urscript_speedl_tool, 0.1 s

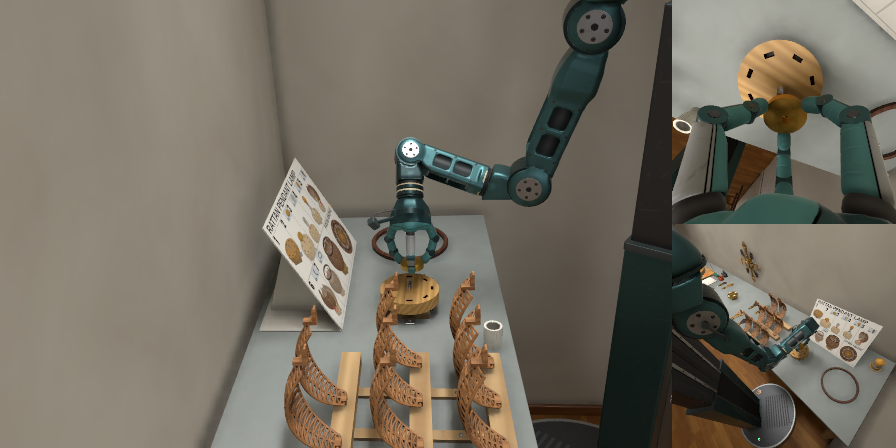R 120 734 1278, 1 100 -1, 13 1 99, 46, tips 0 -30 152, 28 16 152, -28 16 152. Base. Camera 855, -3 44 90, 100 7 0

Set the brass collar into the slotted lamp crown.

speedl(in_tool([0.011, -0.013, 0.066, 0.00, -0.02, -0.09]), a=5)
rq_move(201)
set_thumb([0.000, 0.000, 0.000])
set_index([0.000, 0.000, 0.000])
set_middle([0.000, 0.000, 0.000])
set_base([0.000, 0.000, 0.00])
